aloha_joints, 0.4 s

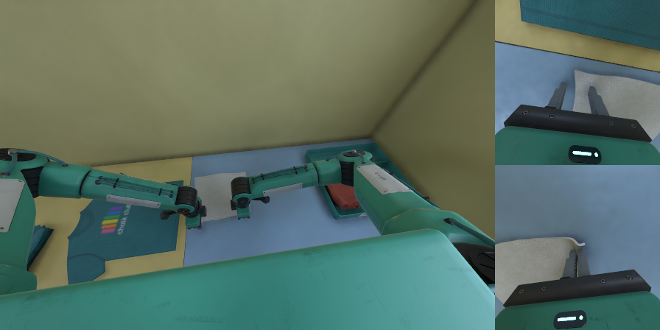R joints 59 23 -100 107 55 -79 -1, 413 -27 16, 0 1 -100, -100 -1 0, 4. L joints 80 35 -126 117 59 -59 4, 401 160 18, 1 0 -100, 100 0 1, 44. Torso joints 703. Base. Head -8 52. Camera 130 -10 727, 61 -9 -79, -14 -99 0
[1.388, 0.619, -2.200, 2.044, 1.024, -1.024, 0.067, 0.40, 1.032, 0.407, -1.741, 1.869, 0.967, -1.371, -0.009, 0.04, 0.703, 0.000, 0.000, 0.000, -0.138, 0.907]

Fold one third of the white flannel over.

[1.378, 0.618, -2.202, 2.034, 1.016, -1.018, 0.065, 0.40, 1.030, 0.406, -1.742, 1.865, 0.968, -1.371, -0.010, 0.03, 0.703, 0.000, 0.000, 0.000, -0.139, 0.907]
